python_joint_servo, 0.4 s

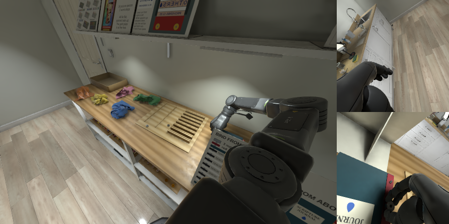R joints 82 101 -111 73 135 -82 -126, 181 -600 67, 0 0 -100, 11 99 0, 13, tips 15 33 124, 24 60 126, 6 62 125, -10 40 61, -21 40 55. L joints 100 94 -61 141 83 -105 70, 275 380 344, 0 0 -100, -87 -50 0, 96, tips 15 12 123, 21 -106 124, 4 -106 125, -13 -107 122, -28 -104 102. Torso joints 378. Base. Head -43 39. Camera 52 -60 622, 57 -53 -62, -68 -73 0
right.servo_j([1.425, 1.761, -1.942, 1.270, 2.349, -1.430, -2.195])
right.gripper.move(0.013)
right.move_thumb(0.015, 0.033, 0.124)
right.move_index(0.024, 0.060, 0.126)
right.move_middle(0.006, 0.062, 0.125)
right.move_ring(-0.010, 0.040, 0.061)
right.move_little(-0.021, 0.040, 0.055)
left.servo_j([1.739, 1.644, -1.063, 2.465, 1.451, -1.832, 1.230])
left.gripper.move(0.096)
left.move_thumb(0.015, 0.012, 0.123)
left.move_index(0.021, -0.106, 0.124)
left.move_middle(0.004, -0.106, 0.125)
left.move_ring(-0.013, -0.107, 0.122)
left.move_little(-0.028, -0.104, 0.102)
torso.move(0.378)
base.move(0.000, 0.000, 0.000)
head.move(-0.753, 0.673)

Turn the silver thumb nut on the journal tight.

right.servo_j([1.395, 1.949, -1.942, 1.459, 2.462, -1.054, -1.764])
right.gripper.move(0.000)
right.move_thumb(0.016, 0.041, 0.122)
right.move_index(0.023, 0.054, 0.124)
right.move_middle(0.006, 0.059, 0.124)
right.move_ring(-0.010, 0.041, 0.057)
right.move_little(-0.021, 0.040, 0.053)
left.servo_j([1.740, 1.645, -1.063, 2.465, 1.452, -1.832, 1.230])
head.move(-0.751, 0.672)
